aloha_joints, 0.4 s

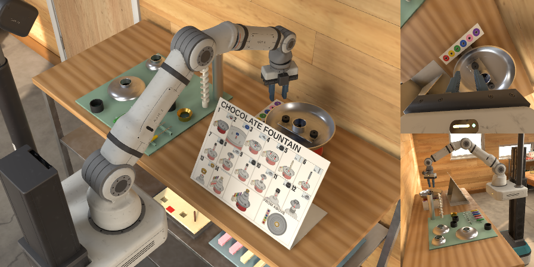R joints 4 45 71 -1 63 117, 719 -52 203, 1 -1 -100, 85 -52 1, 32. Torso joints 532. Base. Camera -453 -906 1384, 50 53 -68, 71 -71 -3
[0.076, 0.789, 1.244, -0.010, 1.099, 2.047, 0.29, 0.532, 0.000, 0.000, 0.000]

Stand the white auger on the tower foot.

[-0.096, 0.724, 1.281, -0.001, 1.133, 1.721, 0.29, 0.532, 0.000, 0.000, 0.000]
